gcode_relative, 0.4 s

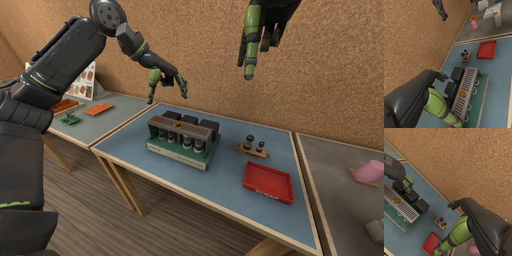R 426 -19 388, 0 0 -100, 100 0 0, 96, tips 15 -12 123, 24 105 124, 6 106 125, -10 40 67, -21 39 60. L 473 195 275, 1 0 -100, -64 77 0, 96, tips 15 12 123, 24 -105 124, 6 -106 125, -10 -40 66, -21 -39 60. Camera 107 23 446, 78 19 -60, 24 -97 0

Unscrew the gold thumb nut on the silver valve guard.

T1 G91 G1 X-2.8 Y-16.3 Z-0.1 A0.0 B0.0 C0.0 S77.7
T1 M100 (thumb) 0.2 12.9 1.2
T1 M100 (index) -0.1 -15.1 1.0
T1 M100 (middle) 0.6 -13.3 0.0
T2 G91 G1 X0.6 Y-2.1 Z-6.9 A0.0 B0.1 C-2.4 S77.6
T2 M100 (thumb) 0.1 -12.8 1.2
T2 M100 (index) 0.4 15.2 1.1
T2 M100 (middle) 0.4 13.3 0.0
